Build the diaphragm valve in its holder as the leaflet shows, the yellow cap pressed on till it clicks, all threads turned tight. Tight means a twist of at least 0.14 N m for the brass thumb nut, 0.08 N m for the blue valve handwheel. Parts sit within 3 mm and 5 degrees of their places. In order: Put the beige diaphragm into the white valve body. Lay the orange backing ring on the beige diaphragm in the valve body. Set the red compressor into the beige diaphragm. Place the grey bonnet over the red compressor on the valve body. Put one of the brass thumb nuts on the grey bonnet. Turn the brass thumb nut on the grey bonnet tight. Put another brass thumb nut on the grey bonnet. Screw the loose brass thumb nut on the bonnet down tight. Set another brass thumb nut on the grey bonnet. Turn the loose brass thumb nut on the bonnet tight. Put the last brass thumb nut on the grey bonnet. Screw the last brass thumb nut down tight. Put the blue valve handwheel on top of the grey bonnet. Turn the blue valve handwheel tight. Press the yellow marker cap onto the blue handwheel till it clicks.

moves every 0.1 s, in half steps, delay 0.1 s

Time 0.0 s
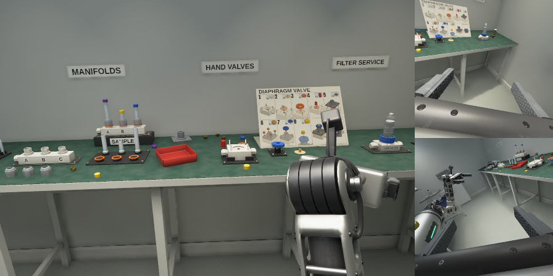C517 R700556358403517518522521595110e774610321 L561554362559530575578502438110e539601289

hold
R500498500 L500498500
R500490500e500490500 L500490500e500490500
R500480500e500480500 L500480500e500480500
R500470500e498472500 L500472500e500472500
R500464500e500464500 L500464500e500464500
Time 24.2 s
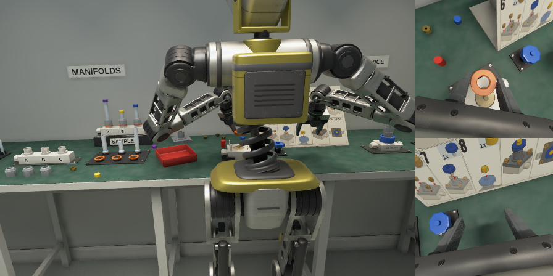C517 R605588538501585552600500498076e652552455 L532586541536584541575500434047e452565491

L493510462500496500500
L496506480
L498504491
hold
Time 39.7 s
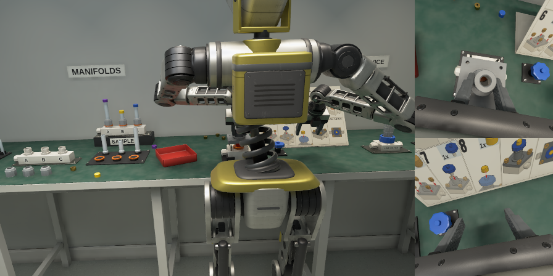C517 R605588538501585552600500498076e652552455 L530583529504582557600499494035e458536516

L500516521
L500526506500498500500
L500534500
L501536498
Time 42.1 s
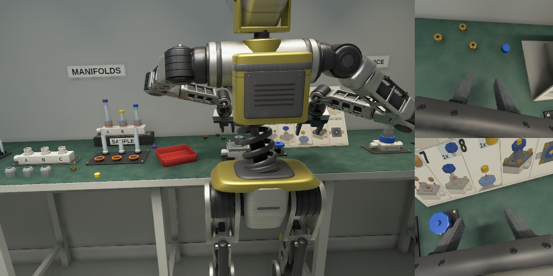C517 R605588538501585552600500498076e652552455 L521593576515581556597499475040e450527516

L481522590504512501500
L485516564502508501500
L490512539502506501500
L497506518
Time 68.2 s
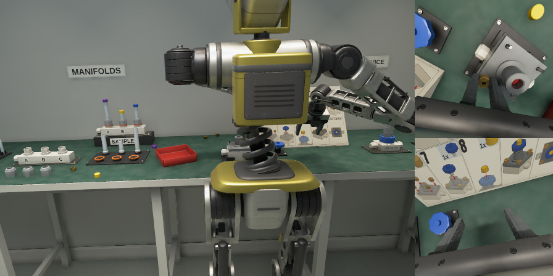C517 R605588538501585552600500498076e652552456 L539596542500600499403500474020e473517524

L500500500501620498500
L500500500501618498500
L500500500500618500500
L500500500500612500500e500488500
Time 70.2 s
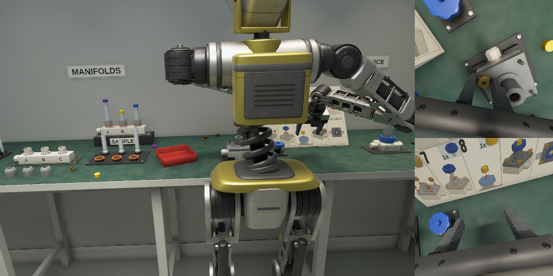C517 R605588538501585552600500498076e652552455 L539596542501600500444500417028e473518524

L501500498500382500500
L500500500500382500500
L500500500500380500500
L500500500500380500500
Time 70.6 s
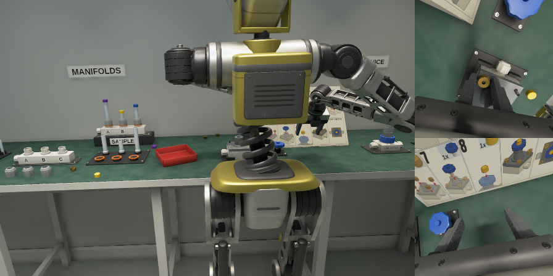C517 R605588538501585552600500498076e652552455 L539596542500600500519500402028e473518524

L500500500500380500500
L500500500500380500500
L500500500500382500500
L500500500498382501500
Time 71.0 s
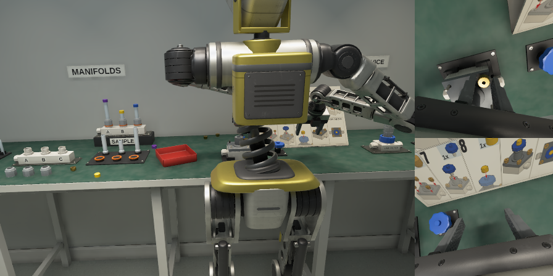C517 R605588538501585552600500498076e652552455 L539596542501600500589500454028e472520524

L500500500498380501500
L500500500500380500500
L500500500500382500500
L500500500500382500500e500500500
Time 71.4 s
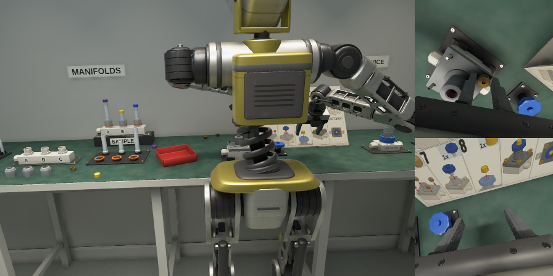C517 R605588538501585552600500498076e652552455 L539596542500600500591500541028e472522523

L500500500499396502485
L500500500500480500500
L500500500500570500500
L500500500500612500500
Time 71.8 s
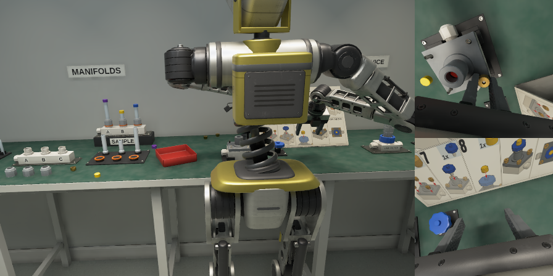C517 R605588538501585552600500498076e652552455 L539596542501600500561500579020e472522523

L500500500500618500500
L500500500500618500500
L500500500501620498504
L500500500501620498500
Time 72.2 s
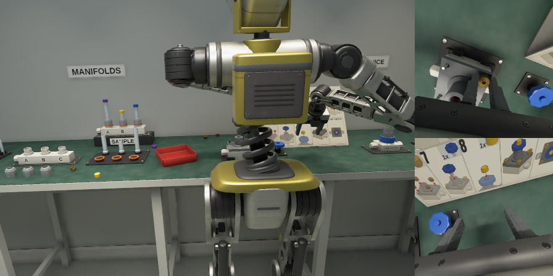C517 R605588538501585552600500498076e652552455 L539596542500600499600500504020e472521523

L500500500501620498500
L500500500501620498500
L500500500501620498500
L500500500501618498500
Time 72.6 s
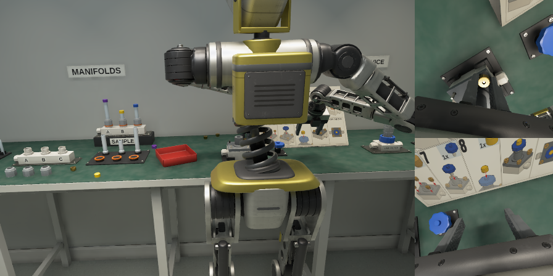C517 R605588538501585552600500498076e652552455 L539596542500600500573500431020e473520524

L500500500500618500500
L500500500500620500500
L500500500501620498500e501486502
L500500500501620498500
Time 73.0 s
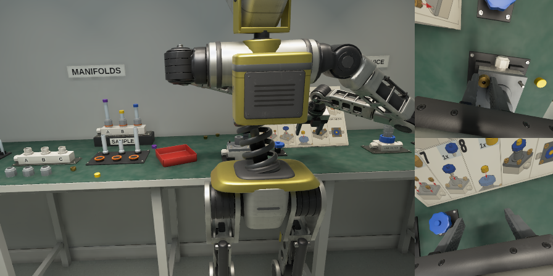C517 R605588538501585552600500498076e652552455 L539596542500600500481500402020e473519524

L500500500500620500500
L500500500500618500500
L500500500500618500500
L500500500501620498500
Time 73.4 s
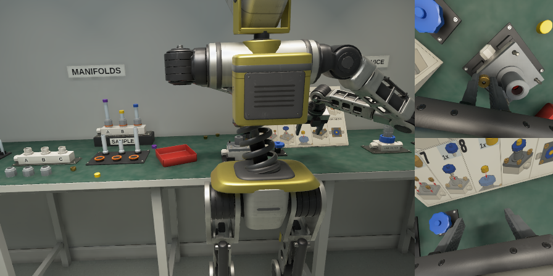C517 R605588538501585552600500498076e652552456 L539596542500600499412500453020e474517524

L500500500501620498500
L500500500502620499500
L500500500502620501500
L500500500500622500500
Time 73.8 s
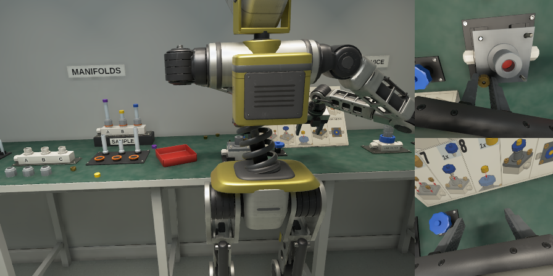C517 R605588538501585552600500498076e652552456 L539596542501600500408501540022e473517524

L500500500500612500500
L500500500500570500500
L500500500500528500500
hold
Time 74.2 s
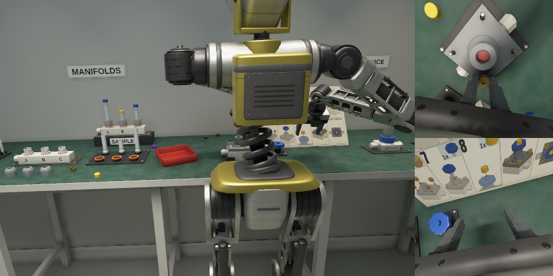C517 R605588538501585552600500498076e652552456 L539596542500600500450500587021e474516524

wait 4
L500502500
hold
hold
L500502500500454500510
L500502500500408500507e502494501
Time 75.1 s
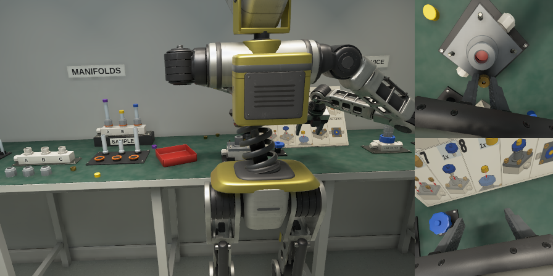C517 R605588538501585552600500498076e652552456 L539596542500600500451500587021e474517524

L500500500500392500500
L500498500500392500500
L500500500500390500500
L500500500500390500500
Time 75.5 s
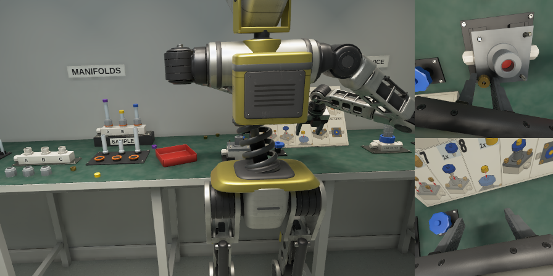C517 R605588538501585552600500498076e652552455 L539596542500600500402500521028e474516524

L500500500500390500500
L500500500498406499486
L500500500500482500500
L500500500500564500500
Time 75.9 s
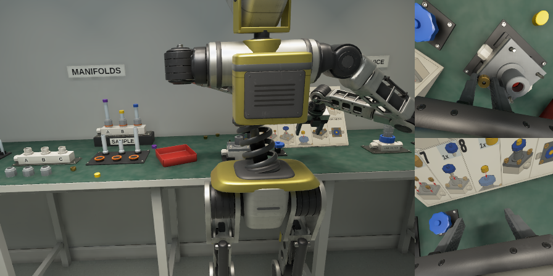C517 R605588538501585552600500498076e652552455 L539596542500600500411500455026e474517524

L500500500500604500500
L500500500500610500500
L500500500500610500500
L500500500500612500500
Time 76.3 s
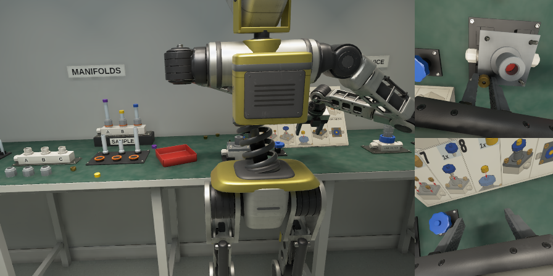C517 R605588538501585552600500498076e652552455 L539596542500600500403500525021e474517524

L500500500501612498500
L500500500501604498500
L498500499500566500500
hold
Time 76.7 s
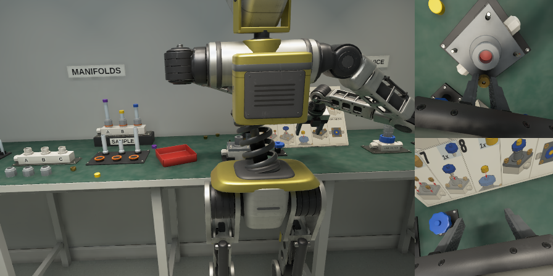C517 R605588538501585552600500498076e652552455 L539596542501600500447501585021e474517524

hold
L500500500500502500504
L500500500500502500510
L500500500500502500507
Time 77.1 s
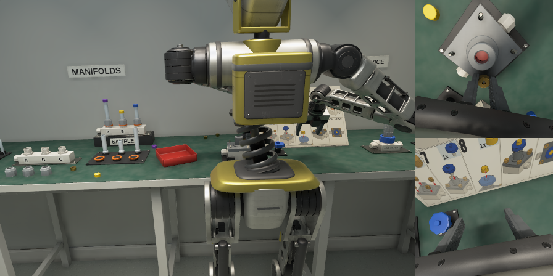C517 R605588538501585552600500498076e652552455 L539596542500600500451501587031e474516524

L500498500500496500500
L500488500500470500500
L500476500500442500500
L499466502500414500500e498478501
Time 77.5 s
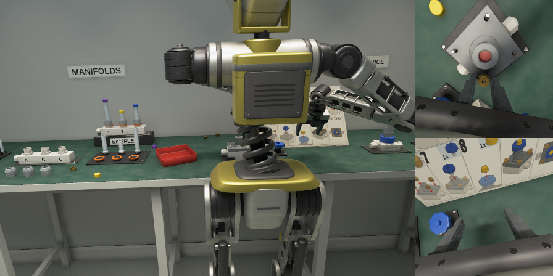C517 R605588538501585552600500498076e652552455 L539594542500600500438501579028e473516524

L496462505500396500500e493472502
Re500504500 L487470517505390497500
L474482532509388497503
L459496552513388491500
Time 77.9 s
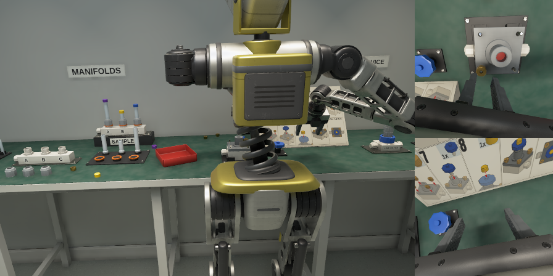C517 R605588538501585552600500498076e652553456 L537587545501600503401501514028e471511524

L448514564517388486500
L443516571520388483500
L443516571519390479500
L443516571518392474500
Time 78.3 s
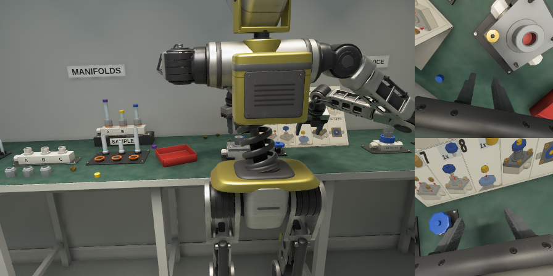C517 R605588538501585552600500498076e652552455 L526590559504598518424514436031e463511523

L443514571517392470503
L443514571517392463500
L443514571516394459500
L443514571514396454500
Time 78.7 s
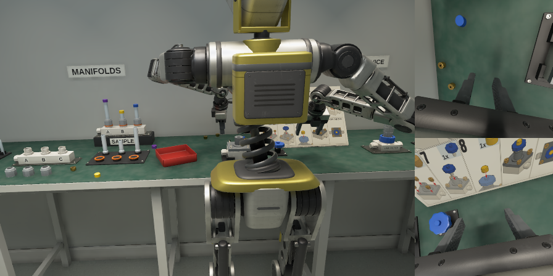C517 R605588538501585552600500498076e652552455 L514593575507594534499534406034e454516520

L443514571513398450500
L443514571514400448500
L444514567512404445503
L451512560512416447500
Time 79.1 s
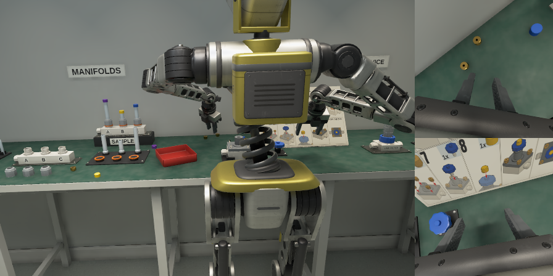C517 R605588538501585552600500498076e652552455 L501596590509587549575527439035e448524515

L458508550509432455500
L473506534506454466500
L485504521504472480500
L493502508503488490500
